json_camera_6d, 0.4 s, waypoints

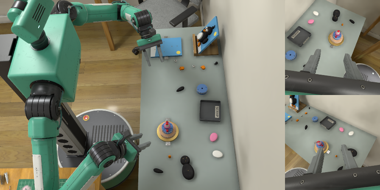R 4 177 1222, 68 -13 72, 64 58 -50, 40. L 62 -159 1486, 30 92 24, -95 32 -4, 52. Base. Camera 1521, -11 -50 -86
{"right": {"position": [0.004, 0.177, 1.222], "rotation": [0.347, -0.806, -0.479, 0.644, 0.576, -0.504], "gripper": 0.040}, "left": {"position": [0.062, -0.159, 1.486], "rotation": [0.112, 0.218, -0.970, -0.947, 0.318, -0.038], "gripper": 0.052}, "base": [0.000, 0.000, 0.000]}

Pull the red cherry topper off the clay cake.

{"right": {"position": [0.034, 0.163, 1.354], "rotation": [0.416, -0.797, -0.438, 0.640, 0.599, -0.481], "gripper": 0.040}, "left": {"position": [0.118, -0.039, 1.548], "rotation": [0.038, 0.284, -0.958, -0.979, 0.205, 0.022], "gripper": 0.052}, "base": [0.000, 0.000, 0.000]}
